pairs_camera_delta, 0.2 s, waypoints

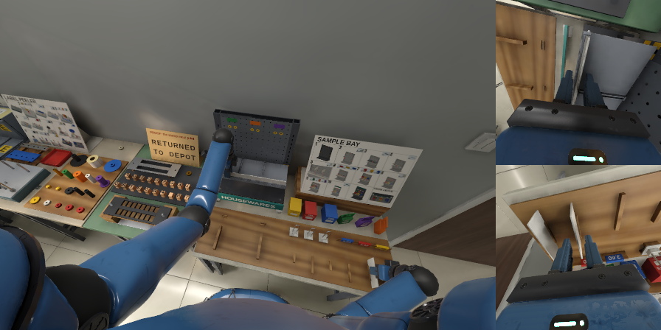R 520 429 762, 5 40 91, -98 -16 13, 26. L -91 36 889, 1 62 79, 21 -77 60, 24. Base. Camera 925, 0 -62 -78

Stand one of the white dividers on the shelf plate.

R: position x=+0 y=+9 z=+11 rotation rx=+0.0 ry=+0.1 rz=-0.1 | L: position x=+0 y=+0 z=+0 | base forward=+0 left=+0 turn_left=+0.0
